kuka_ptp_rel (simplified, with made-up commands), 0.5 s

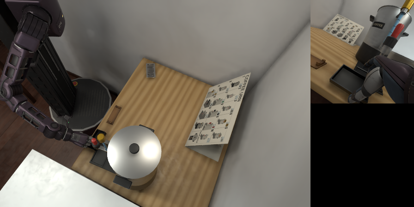R joints -42 35 39 87 105 -26 -45, 273 -516 54, 43 13 -90, 85 -41 34, 53, tips 13 -6 104, 12 84 105, 5 37 62, -8 34 55, -18 33 50. Torso joints 714. Base. Camera 540 -880 1152, 5 47 -88, 100 -1 5

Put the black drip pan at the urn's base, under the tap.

PTP_REL {A1 3.99, A2 -0.99, A3 -1.95, A4 -4.11, A5 -0.58, A6 -0.21, A7 -3.04}
GRIP(50.4)
SET_thumb({thumb_x 0.9, thumb_y -0.9, thumb_z 0.1})
SET_index({index_x 0.0, index_y -0.1, index_z 0.2})
